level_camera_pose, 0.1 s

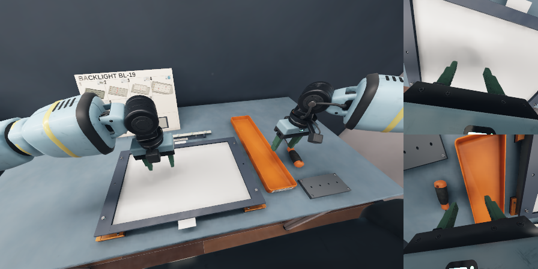R 311 396 336, 0 100 1, -98 0 -18, 62. L -137 393 252, 0 100 1, 98 0 19, 61. Base. Head -10 45. Camera 493, 0 70 71, 100 0 0
R578599334500600501402500482062 L466598313500600501598500519061 B500500500 E500500

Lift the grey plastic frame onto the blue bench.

B497533500
